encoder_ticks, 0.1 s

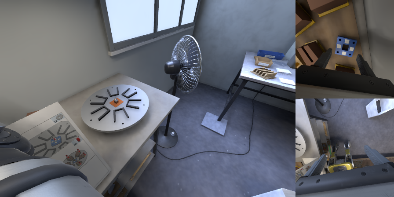R joints 149 32 -117 94 -42 97 -127, 375 -149 1286, 0 0 -100, 0 -100 0, 110. L joints 30 111 -117 54 -4 54 43, -32 749 934, 1 0 -100, 64 77 0, 72. Torso joints 469. Base. Head 28 41. Camera 114 40 1351, 67 36 -65, 47 -88 0
3744,2415,719,3113,1569,3157,598,110,2387,3311,712,2666,1998,2666,2539,72,469,0,0,2048,2368,2510

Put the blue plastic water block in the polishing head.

3744,2415,719,3114,1568,3157,598,110,2390,3299,700,2651,2003,2666,2542,75,469,0,0,2048,2367,2509
